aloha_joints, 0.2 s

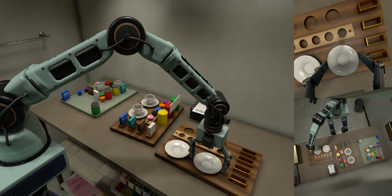R joints 39 59 -10 76 17 43 -55, 482 -421 821, 9 -1 -100, -1 -100 0, 117. Torso joints 387. Base. Camera -110 -559 1424, 71 52 -49, 58 -81 -1
[0.675, 1.027, -0.167, 1.328, 0.299, 0.745, -0.962, 0.84, 0.387, 0.000, 0.000, 0.000]

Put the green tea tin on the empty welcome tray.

[0.672, 1.010, -0.169, 1.335, 0.296, 0.754, -0.959, 0.84, 0.387, 0.000, 0.000, 0.000]
